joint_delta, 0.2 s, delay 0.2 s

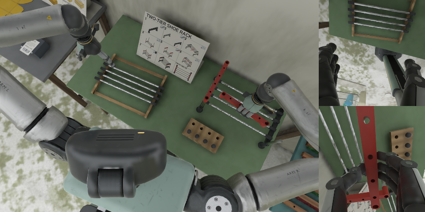R joints 106 57 -118 104 -74 5 -26, 501 -345 292, 0 0 -100, -95 30 0, 16, tips 0 -18 144, 23 16 147, 0 16 146, -23 16 146. L joints -22 129 23 122 -66 27 -126, 430 362 444, -1 0 -100, 0 -100 0, 126, tips 0 76 145, 23 -74 147, 0 -74 147, -23 -74 147. Torso joints 899. Base. Camera 99 -68 1260, 26 11 -96, 36 -93 -1

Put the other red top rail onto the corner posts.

R509535483437496510572485t500519492i500489497m500489496r500490496 L501500500500499501500500 T499 B500500500
